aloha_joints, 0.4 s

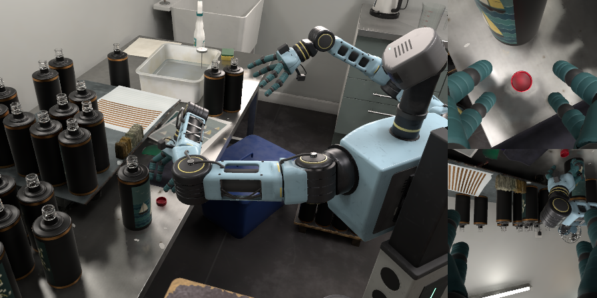R joints 91 21 -65 87 98 -60 -100, 525 104 325, 22 80 -56, -96 26 0, 112, tips 19 -66 131, 19 66 131, -19 66 131, -19 -66 131. L joints 74 62 -76 94 58 -115 -137, 458 457 78, -17 54 -83, 95 31 1, 56, tips 19 36 131, 19 -36 131, -19 -36 131, -19 36 131. Torso joints 563. Camera -479 790 885, 72 -41 -57, -47 -88 5
[1.292, 1.090, -1.334, 1.635, 1.013, -2.000, -2.385, 0.50, 0.019, 0.036, 0.131, 0.019, -0.036, 0.131, -0.019, -0.036, 0.131, -0.019, 0.036, 0.131, 1.588, 0.374, -1.131, 1.519, 1.711, -1.047, -1.738, 1.00, 0.019, -0.066, 0.131, 0.019, 0.066, 0.131, -0.019, 0.066, 0.131, -0.019, -0.066, 0.131, 0.563]

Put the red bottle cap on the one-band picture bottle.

[1.273, 1.102, -1.339, 1.628, 1.006, -1.973, -2.391, 0.41, 0.019, 0.032, 0.131, 0.019, -0.030, 0.131, -0.019, -0.030, 0.131, -0.019, 0.031, 0.131, 1.588, 0.374, -1.131, 1.518, 1.711, -1.047, -1.738, 1.00, 0.019, -0.066, 0.131, 0.019, 0.066, 0.131, -0.019, 0.066, 0.131, -0.019, -0.066, 0.131, 0.563]
